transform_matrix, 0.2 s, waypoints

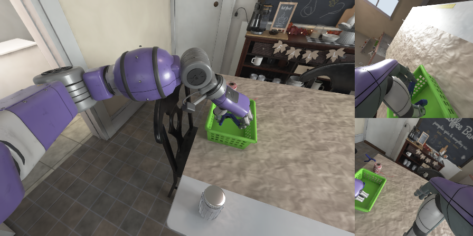R 520 -117 319, 0 0 -100, 100 0 0, 96, tips 15 -12 123, 21 106 124, 4 106 125, -13 107 122. L 578 76 99, 35 4 -94, -23 97 -5, 48, tips 17 -17 124, 24 -83 125, 7 -76 125, -10 -43 56. Camera 211 43 434, 61 38 -70, 52 -85 0
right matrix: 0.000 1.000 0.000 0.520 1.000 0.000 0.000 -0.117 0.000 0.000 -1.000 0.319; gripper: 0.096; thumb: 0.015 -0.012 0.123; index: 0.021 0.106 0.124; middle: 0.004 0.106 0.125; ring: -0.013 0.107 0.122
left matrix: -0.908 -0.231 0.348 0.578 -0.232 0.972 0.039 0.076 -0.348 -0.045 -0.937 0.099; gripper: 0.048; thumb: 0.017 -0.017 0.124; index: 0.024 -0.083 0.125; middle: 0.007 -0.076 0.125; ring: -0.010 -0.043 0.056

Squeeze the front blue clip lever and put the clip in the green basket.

right matrix: 0.001 1.000 0.000 0.520 1.000 -0.001 0.000 -0.117 0.000 0.000 -1.000 0.319
left matrix: -0.893 -0.342 0.292 0.588 -0.339 0.939 0.064 0.074 -0.296 -0.042 -0.954 0.089; gripper: 0.033; thumb: 0.020 -0.059 0.109; index: 0.021 -0.061 0.121; middle: 0.006 -0.055 0.118
